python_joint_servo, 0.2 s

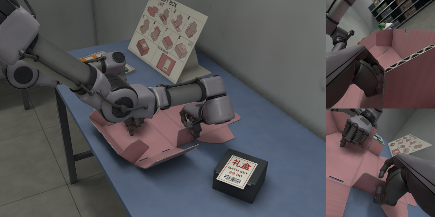R joints 37 -1 46 51 -77 -89, 579 -95 48, 4 25 -97, 17 95 25, 11, tips 16 26 109, 22 62 110, 5 44 74, -11 40 66, -27 38 60. L joints 13 -8 74 50 -87 -91, 435 31 14, -1 -35 -94, 0 94 -35, 0, tips 21 -44 80, 20 -47 124, 5 -44 75, -11 -40 66, -27 -37 60. Torso joints 542. Base. Camera -36 -938 802, 44 72 -54, 85 -52 0
right.servo_j([0.643, -0.024, 0.801, 0.893, -1.345, -1.550])
right.gripper.move(0.011)
right.move_thumb(0.016, 0.026, 0.109)
right.move_index(0.022, 0.062, 0.110)
right.move_middle(0.005, 0.044, 0.074)
right.move_ring(-0.011, 0.040, 0.066)
right.move_little(-0.027, 0.038, 0.060)
left.servo_j([0.224, -0.131, 1.291, 0.878, -1.517, -1.593])
left.gripper.move(0.000)
left.move_thumb(0.021, -0.044, 0.080)
left.move_index(0.020, -0.047, 0.124)
left.move_middle(0.005, -0.044, 0.075)
left.move_ring(-0.011, -0.040, 0.066)
left.move_little(-0.027, -0.037, 0.060)
torso.move(0.542)
base.move(0.000, 0.000, 0.000)

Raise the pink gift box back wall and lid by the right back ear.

right.servo_j([0.631, -0.026, 0.824, 0.874, -1.349, -1.540])
right.gripper.move(0.006)
right.move_thumb(0.016, 0.030, 0.109)
right.move_index(0.022, 0.057, 0.110)
left.servo_j([0.220, -0.133, 1.268, 0.868, -1.497, -1.614])
left.move_index(0.020, -0.044, 0.123)
torso.move(0.541)
